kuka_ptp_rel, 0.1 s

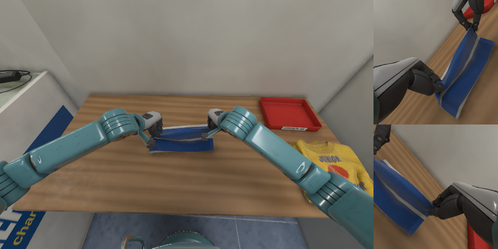R joints 40 25 -49 111 12 -81 46, 513 -101 103, 12 1 -99, 98 15 12, 0, tips 15 40 125, 22 50 126, 3 47 124. L joints 48 39 -60 114 26 -66 45, 498 115 102, 11 -5 -99, -92 36 -12, 0, tips 17 -38 125, 22 -53 126, 6 -49 125. Torso joints 329. Base. Head 0 50. Camera 137 0 581, 64 0 -77, 0 -100 0

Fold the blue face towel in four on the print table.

R: PTP_REL {A1 1.99, A2 -1.69, A3 0.21, A4 -4.71, A5 2.34, A6 0.23, A7 -1.90}
L: PTP_REL {A1 1.69, A2 -1.74, A3 -0.23, A4 -4.16, A5 2.79, A6 -0.59, A7 -2.20}
